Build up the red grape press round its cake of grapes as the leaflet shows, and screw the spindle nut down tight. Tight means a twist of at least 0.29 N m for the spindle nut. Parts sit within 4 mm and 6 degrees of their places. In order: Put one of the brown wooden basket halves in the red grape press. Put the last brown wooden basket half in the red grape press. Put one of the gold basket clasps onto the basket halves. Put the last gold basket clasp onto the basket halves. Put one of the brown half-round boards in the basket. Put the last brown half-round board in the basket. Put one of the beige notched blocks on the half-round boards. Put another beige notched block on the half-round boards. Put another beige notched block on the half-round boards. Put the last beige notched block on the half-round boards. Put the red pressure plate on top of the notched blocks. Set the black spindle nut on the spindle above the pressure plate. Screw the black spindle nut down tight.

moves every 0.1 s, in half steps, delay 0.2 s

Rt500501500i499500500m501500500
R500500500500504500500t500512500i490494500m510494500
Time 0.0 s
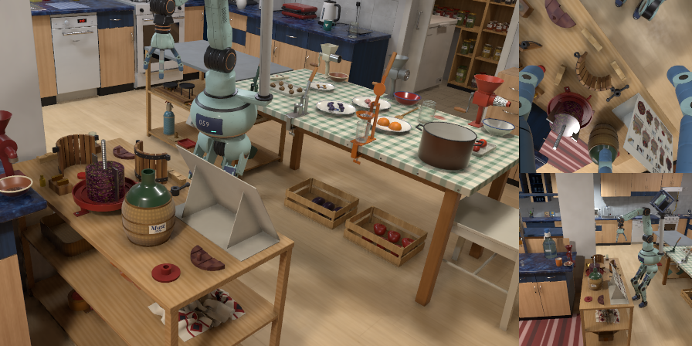C526 R417639751501600500592499460142t500418647i571541647m429541647e457554825

R500500500500512500500
R500500500500522500500t500510499i491495499m509495499
R500498500500528500500t500507499i491495499m509495499
R500498500500528500500t500506500i490495500m510495500
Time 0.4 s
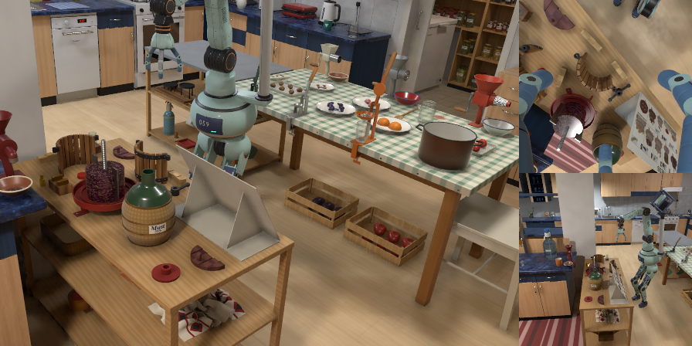C526 R417639751501600500589499454125t500429647i561535647m439535647e457554825

R500500500500522500500t500505500i490494500m510494500
R500500500500512500500t500506500i489494500m511494500
Rt500507500i490494500m510494500
Rt500508500i490494500m510494500
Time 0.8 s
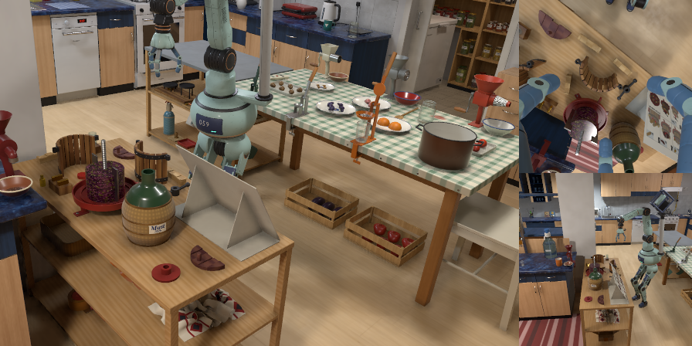C526 R417638751501600500579499439103t500437647i550529647m450529647e457554825

Rt500509500i490494500m510494500
Rt500509500i490494500m510494500
Rt500509500i490494500m510494500
R500498500t500511500i490494500m510494500
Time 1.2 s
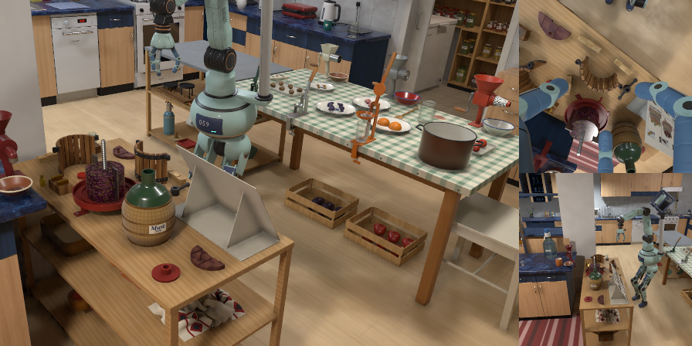C526 R417638751501600500579499438077t500447646i538522647m462522647e457554825

R500484500t500512500i491495500m509495500e500486500
R498466498498500500500t500512500i496497500m504497500e500466500
R497456495t500512500i497498500m503498500e500452500
R499462496500500500500t500503499i494497498m506497498e498452498
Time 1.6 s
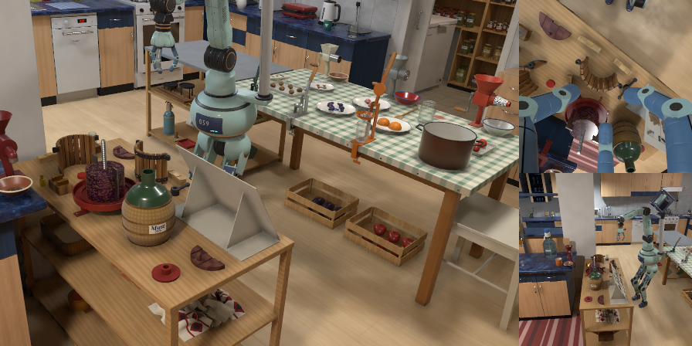C526 R417635751501600500579499438051t500461647i526515647m474515647e457553825

R500470498t500512496i481489492m519489492e498456498
R501488504502500500500t500504499i495497498m505497498e498474498
R501502504t500512497i489494495m511494495
Rt500498502i510506504m490506504
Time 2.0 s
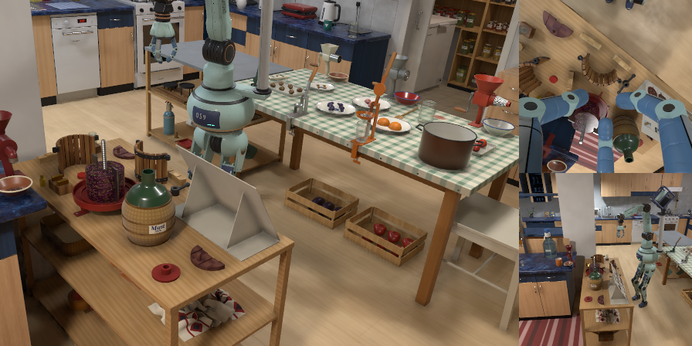C526 R416627750500600499579499438026t500473644i515509643m485509643e457543825

hold
hold
R496500497t500497501i505503502m495503502
R486510497t500496501i505502501m495503501
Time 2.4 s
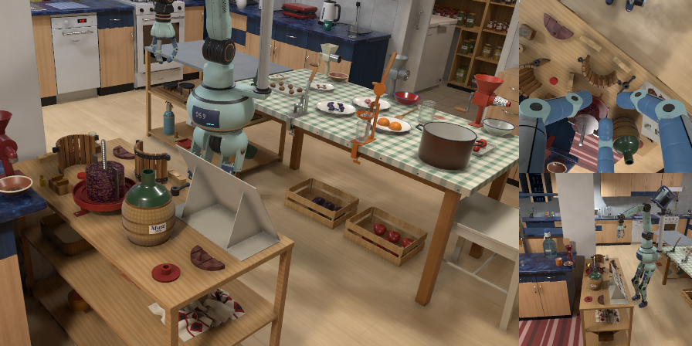C526 R417628751500600500579499438035t500473646i521512646m479512646e457542824

R472522498
R451538499t500498500m498501500
R432550495i501501500
R420560492
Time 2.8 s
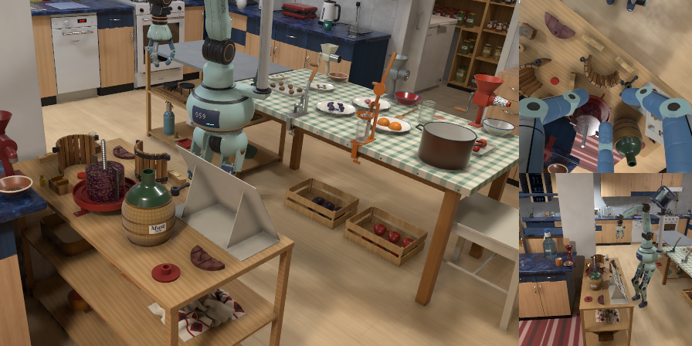C526 R410633751501600500579499438046t500469647i527515647m473516647e453543821

R412566493
R411566495
R411566495
R411568495
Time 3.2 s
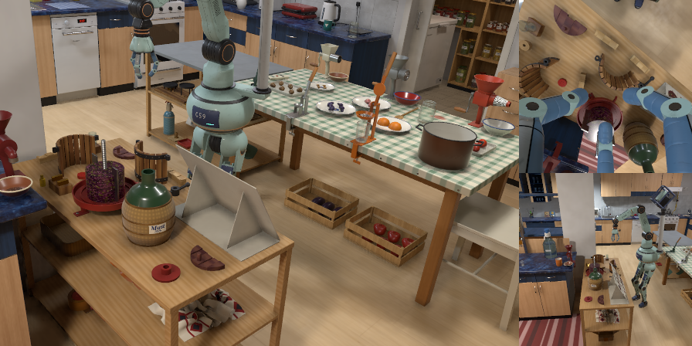C526 R394645749501600500579499438046t500469646i527515647m473515647e445547813

R411568495
R410568492
R412568493500500502500
R412566493
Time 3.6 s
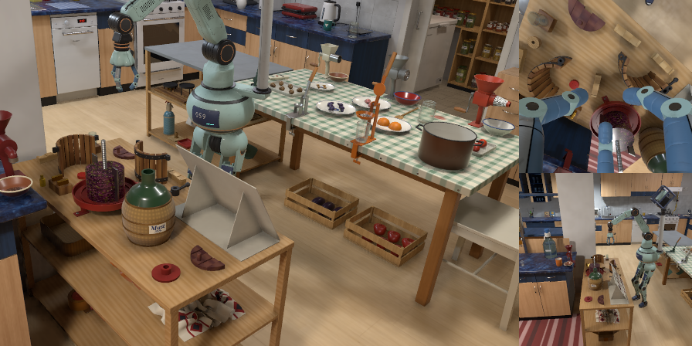C526 R375660748501600500579499438046t500469646i527515647m473515647e431555803

R412566493
R411568495
R414568493
R412568493
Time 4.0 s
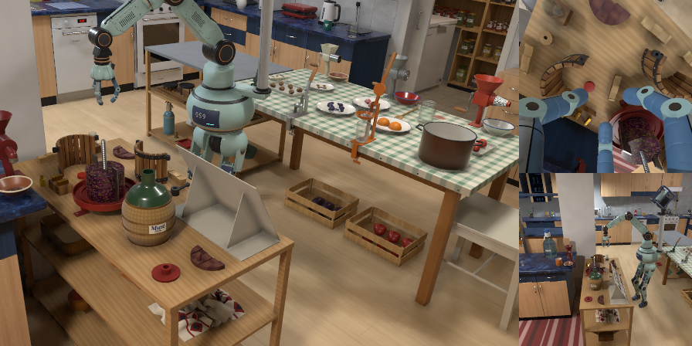C526 R355675746502600500579499438046t500469646i527515647m473515647e415569795

R412566493
R409568494
R412568493
R424566493
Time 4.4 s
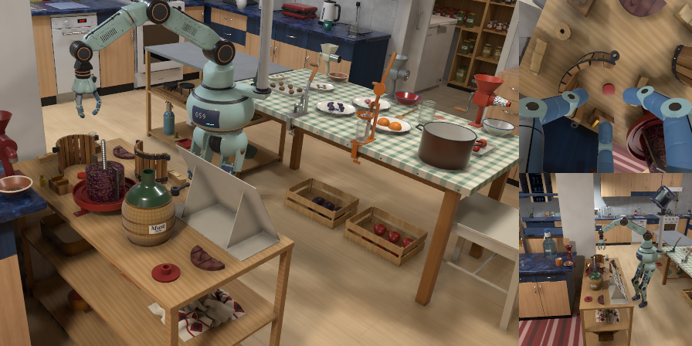C526 R336690744502600500579499438046t500469646i527515647m473515647e400587791

R440560494
R462548497
R484536497
R496518497
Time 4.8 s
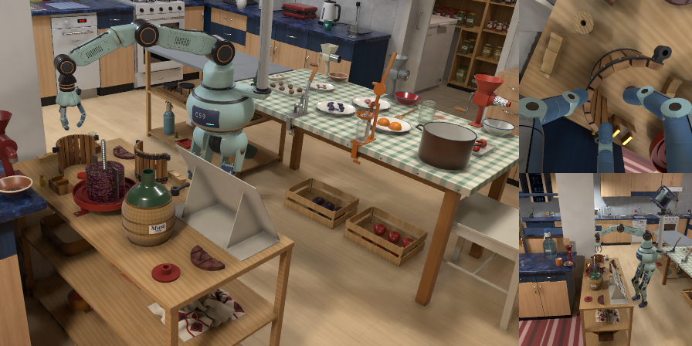C526 R321704743502600500579499438046t500469646i527515647m473515647e389612789

hold
hold
hold
R497512495502500502500
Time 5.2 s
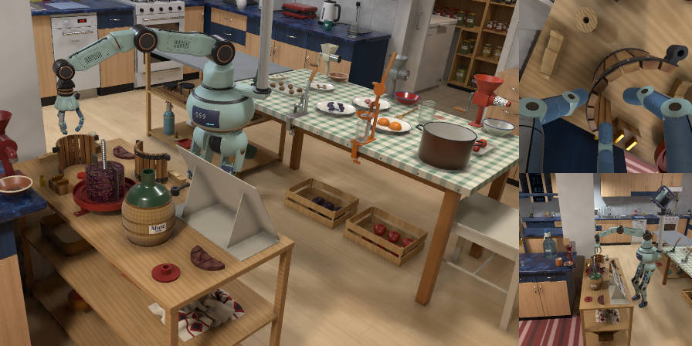C526 R320708743501600500579499438046t500469646i527515647m473515647e388617789

R493528493
R495540493
R498544498
R500542500
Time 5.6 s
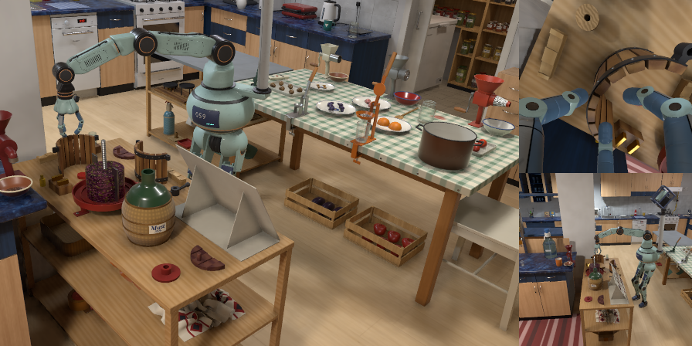C526 R319712742500600500579500438046t500469646i527515647m473515647e388621788

R500534500
R500520500
hold
hold
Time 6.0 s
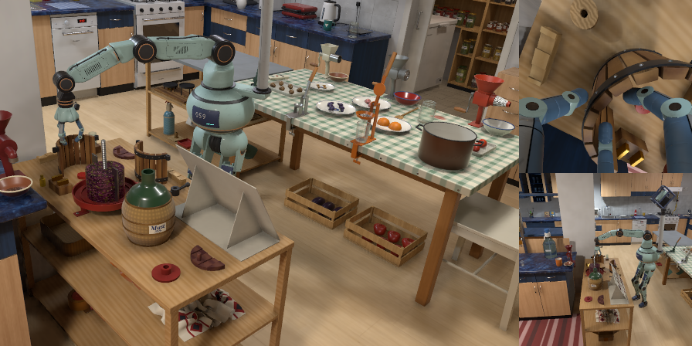C526 R319720742500600500579500438046t500469646i527515647m473515647e387629787

hold
R498500502t500512500i489494500m510494500
hold
R497500504t500512500i489494500m511494500
R497500504t500501499i491495499m509495499
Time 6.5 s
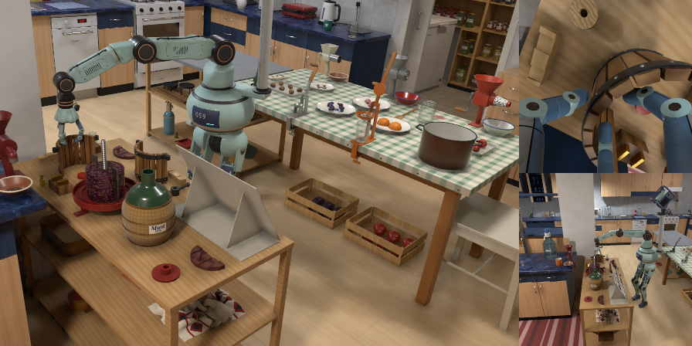C526 R319720742500600500579500438041t500472647i525514647m475514647e387629788

R497500504t500506496i492495495m508495495
R495500503t500515491i482489487m517489487
Rt500524487i475485479m525485479
Rt500524487
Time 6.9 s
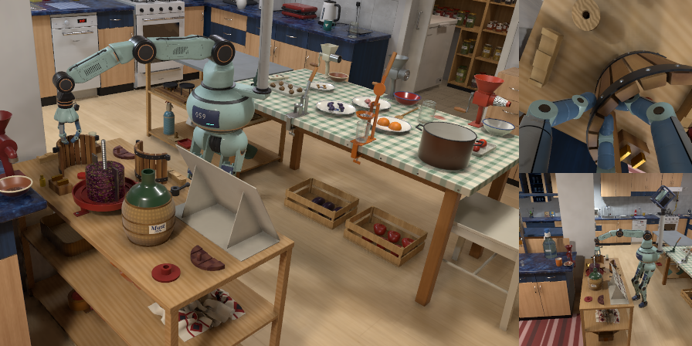C526 R318720743500600500579500438018t500480646i513508646m487508646e387629788

Rt500524487i482486485m519486485
hold
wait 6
R502496500
hold
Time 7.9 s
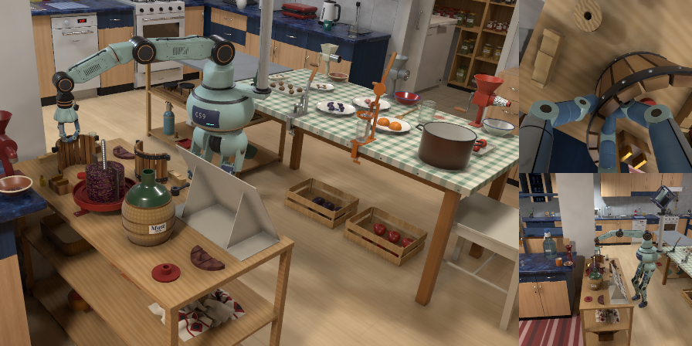C526 R317721743500600500579501438007t500483645i505507641m494507641e386630788

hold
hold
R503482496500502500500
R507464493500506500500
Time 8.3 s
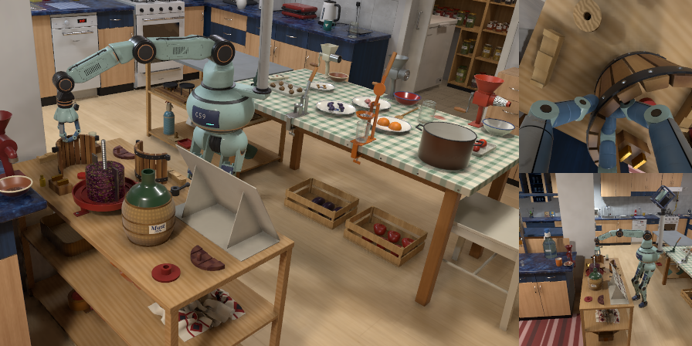C526 R318720743500600500579501438007t500483645i505507641m494507641e386629788

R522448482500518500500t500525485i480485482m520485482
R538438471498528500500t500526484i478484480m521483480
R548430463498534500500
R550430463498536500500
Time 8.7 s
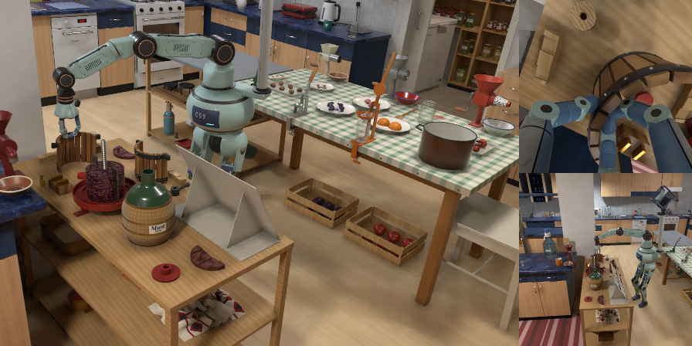C526 R321712740499600500572501431006t500484645i505506641m495507641e390617786

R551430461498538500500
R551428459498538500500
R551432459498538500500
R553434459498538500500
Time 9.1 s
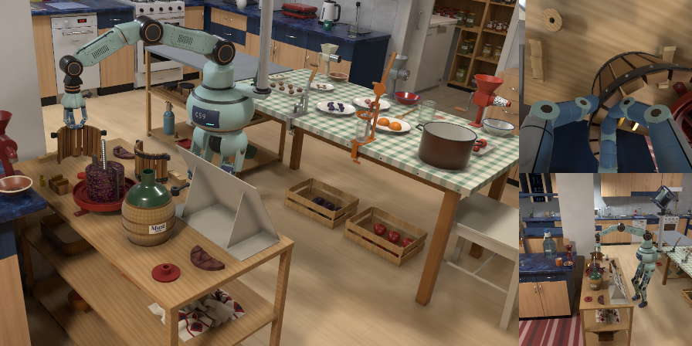C526 R331699733499600499553500415006t500484645i505506641m495507641e395605784

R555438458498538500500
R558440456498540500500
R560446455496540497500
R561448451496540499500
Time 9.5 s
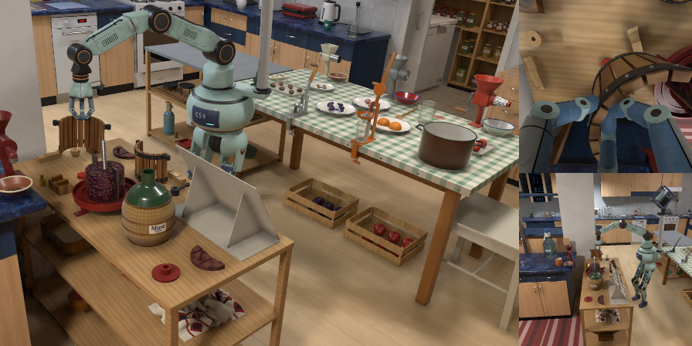C526 R343685724498600499526499403006t500484645i505506641m495507641e404594781

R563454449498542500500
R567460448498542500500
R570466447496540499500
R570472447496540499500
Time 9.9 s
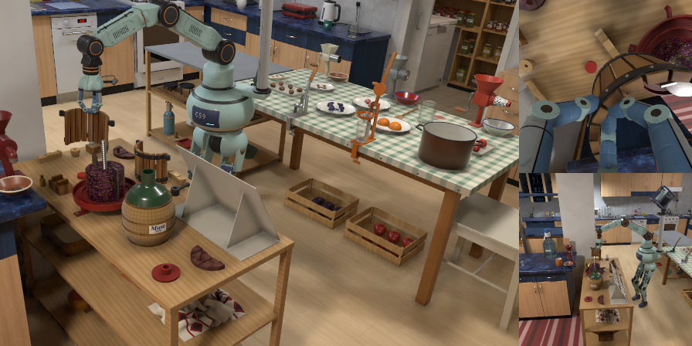C526 R358673712497600498491498400006t500484645i505506641m495507641e415586777

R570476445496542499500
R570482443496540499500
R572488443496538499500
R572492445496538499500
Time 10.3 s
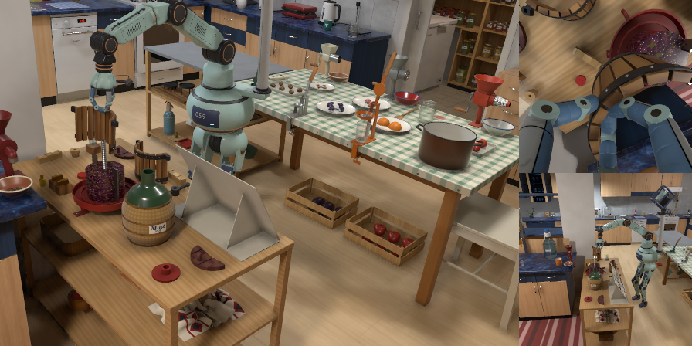C526 R374667700496600497460496408006t500484645i505506641m495507641e423585772

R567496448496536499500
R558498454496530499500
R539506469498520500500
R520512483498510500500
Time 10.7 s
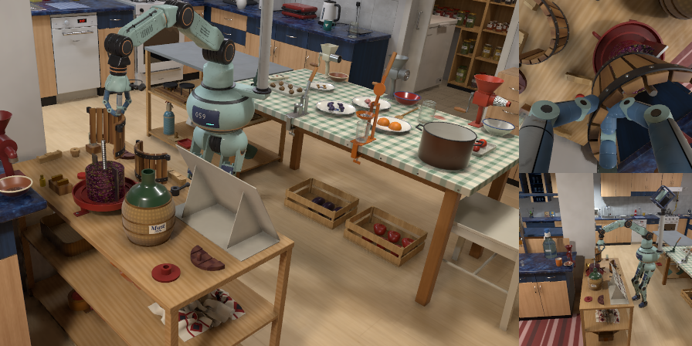C526 R388666689496600496439495421006t500484645i505506641m495507641e428587768

R507508493498504500500
hold
hold
R496502501498496498500
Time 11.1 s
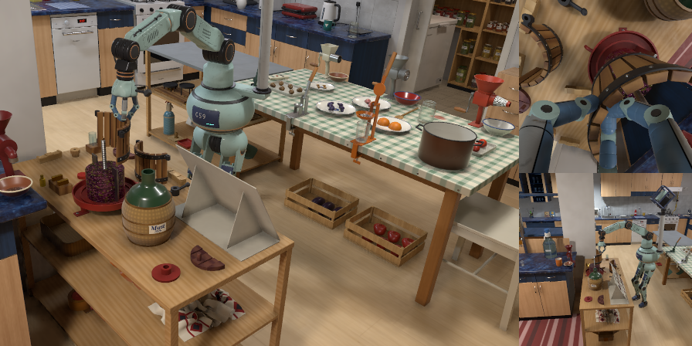C526 R393668685496600496431494428006t500484645i505506641m495507641e431589765

R491508502497490493500
R487520502495488493500
R488530500495490493500
R494542501497494495500
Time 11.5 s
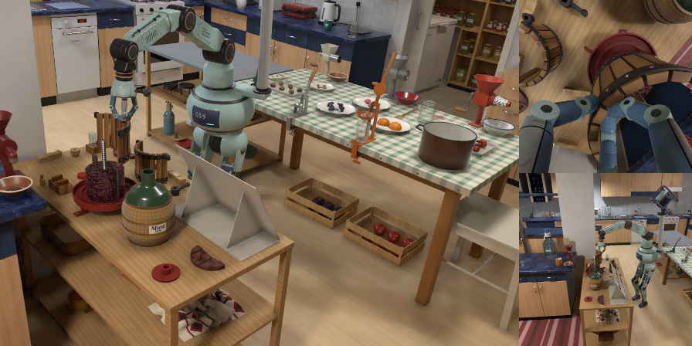C526 R393670685499600495433495426006t500484645i505506641m495507641e429590765

R500550500
R500550500
R500550500
R500552500
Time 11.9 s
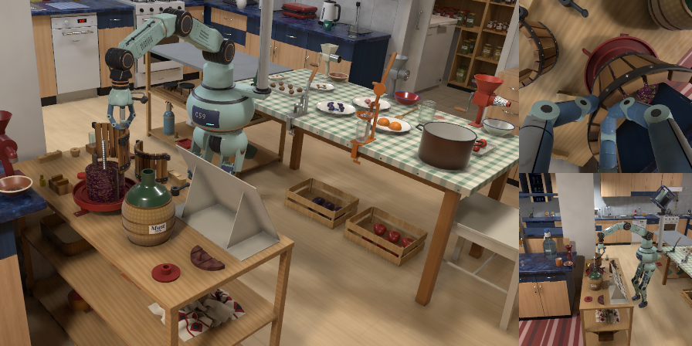C526 R391679685503600493437496423006t500484645i505507641m495507641e427594764

R500550500
R500550500
R500548500
R500542500
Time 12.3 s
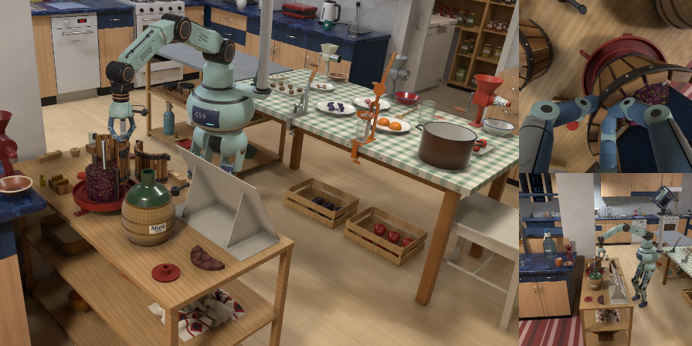C526 R391691685502600493437496423006t500484645i505507641m495507641e426599762

R500530500
R500514500
R500502500
hold
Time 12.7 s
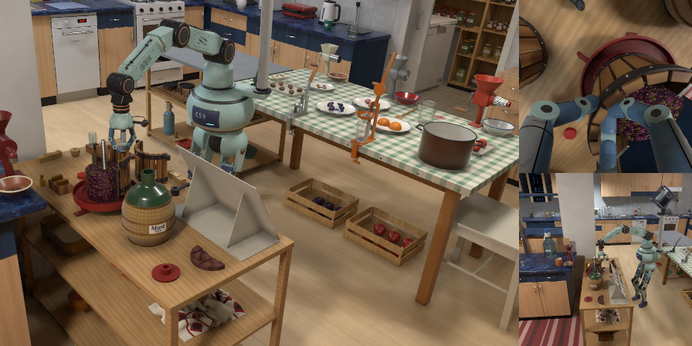C526 R391701684502600493437496423006t500484645i505507641m495507641e425604761

hold
R500498500500498500500
R498502500
R496508497
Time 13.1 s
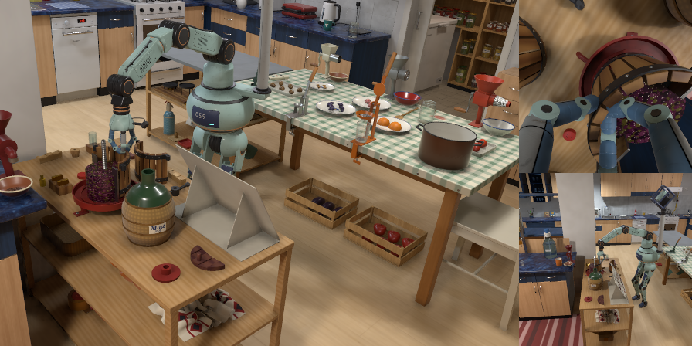C526 R391701684502600493437496423006t500484645i505507641m495507641e425604761

R495508497
R496508497500498502500
R498508500
R500508500
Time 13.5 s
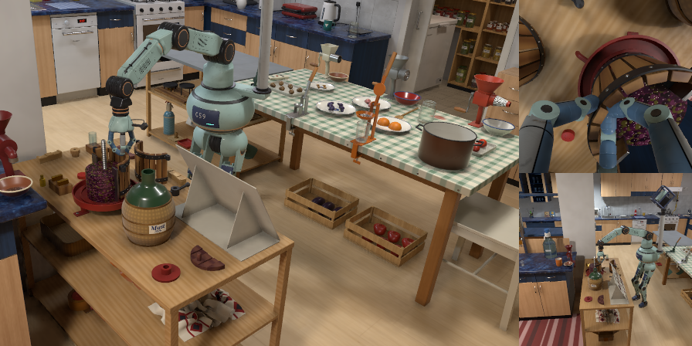C526 R391703684503600494438497422006t500484645i505507641m495507641e424606760

R500508500
R500508500
R500508500
R500510500
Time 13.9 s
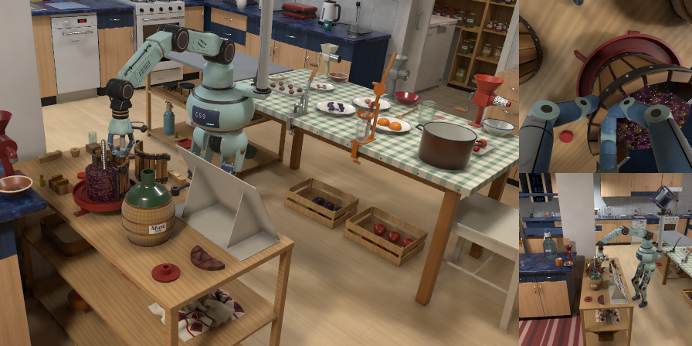C526 R390705684502600494438496421006t500484645i505507641m495507641e424608760

R500510500
R500498500
hold
hold
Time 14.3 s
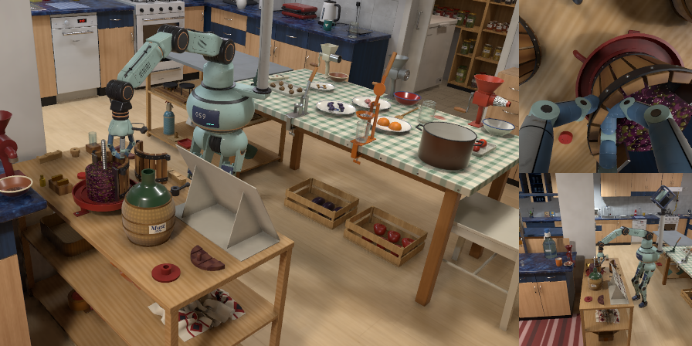C526 R390706684502600493438496421006t500484644i505507641m495507641e424609759

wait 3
R500500500t500516492i486490489m514489489
Rt500503499i497498499m503498499
Rt500498500i501501500m499501500
Rt500497500i503501500m497502500
Rt500497500i503501500m497501500
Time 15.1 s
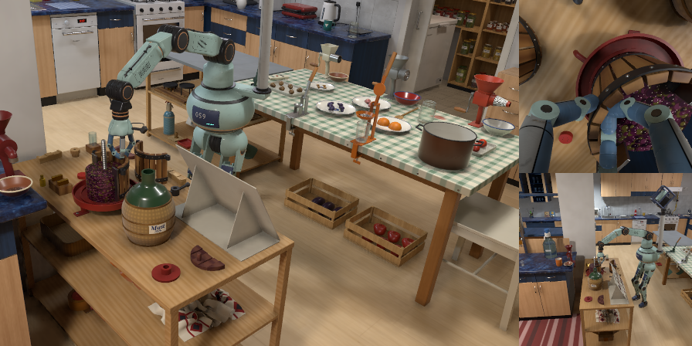C526 R390706684502600493438496421010t500482645i506508642m494508642e424608759

Rm498501500
Ri502500500
Rt500501500i502500500
hold
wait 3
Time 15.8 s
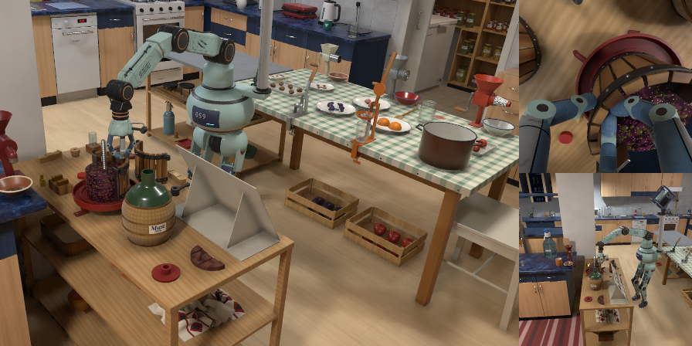C526 R390706684502600493438496421015t500481645i510509642m491510642e424608759

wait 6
Ri501499500
hold
Ri501499499
hold
hold
Ri500498500
hold
R498500498
R495500497
R495500497t500500499
R495500497i500500501
Ri499501501
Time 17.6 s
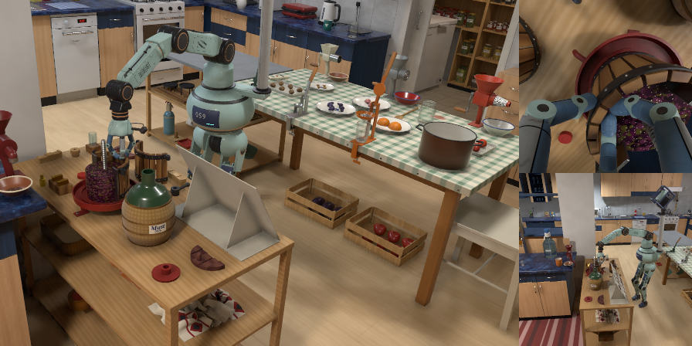C526 R390706683502600493438496421015t500480645i510508641m491510642e424609759

Ri499501500
Rt500502499
R500498498
R498492498t500503499
R498482500
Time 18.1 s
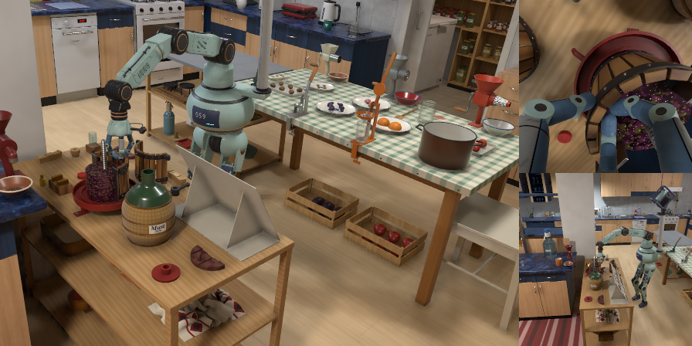C526 R389706683502600493438496421016t500479645i509509642m491510642e424610759

R500474500
R500470500t500503499
R500470500t500503499
R500476500t500498501i506502502m494501502
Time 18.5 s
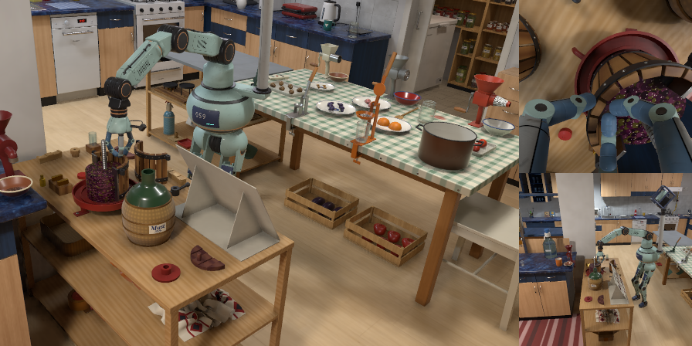C526 R389702683502600493438496421015t500479645i509509642m491510642e424608760

R500488500t500496502i509503504m491502503
Rt500495502i509503504m491502503
Ri507502503m493501503
Rt500498501m496501502
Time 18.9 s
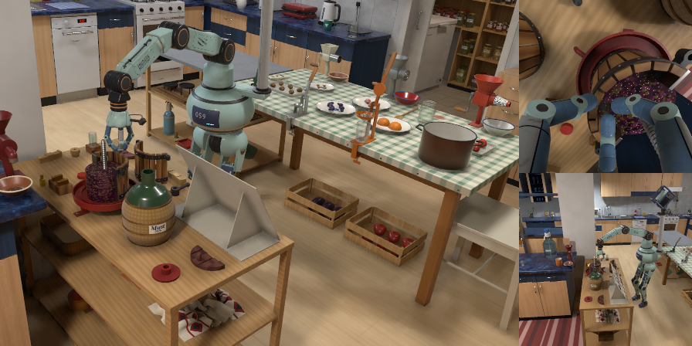C526 R389697683502600493438496421020t500480645i514510644m486511644e424605760

hold
Rt500499500
Ri501500500m499500500
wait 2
R501492504500494500500t500496500i504502500m496502500
R502484509500486500500t500495500i505503500m495503500
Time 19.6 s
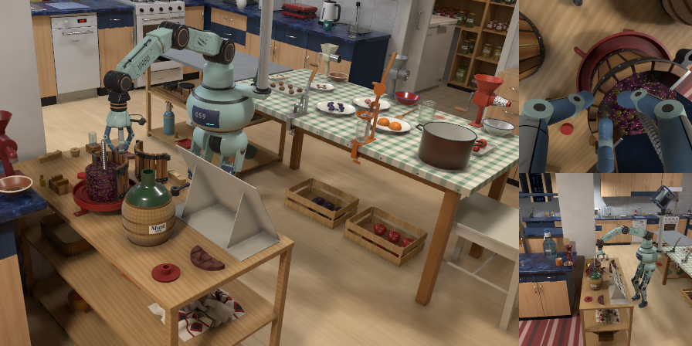C526 R389698683502600493438496421032t500476646i521512646m479512647e424606760

R504486513502472500500
R504494519504460503500
R507500526504448503500
R509500528504440503500
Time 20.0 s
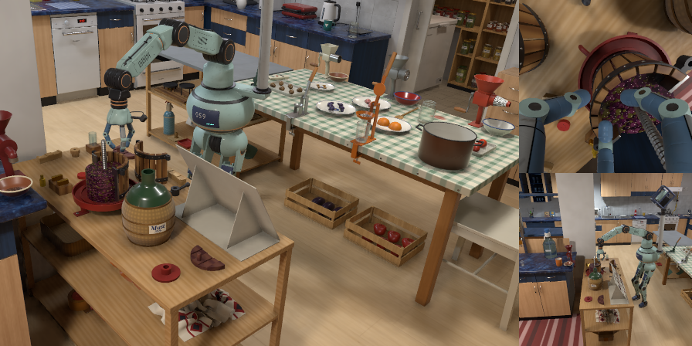C526 R390695685502600494448496415041t500471646i525514646m475514647e425603761

R508502530504436503500
R508502530504436503500
R508502530504438503500
R508502530504438503500
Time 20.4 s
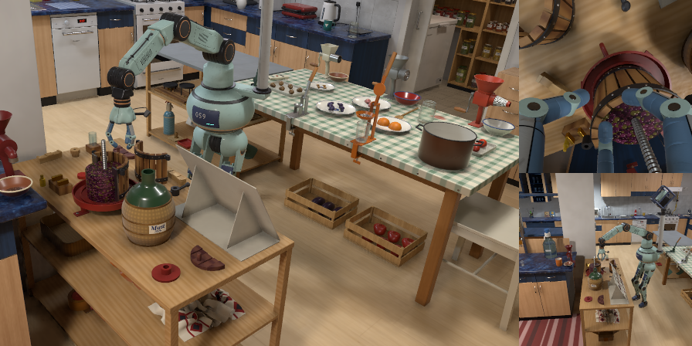C526 R391695691502600497489497401043t500471646i526515646m474515647e425597764

R509504528504438503500
R509504528504436503500
R509504528504436501500
R508504530506436501500
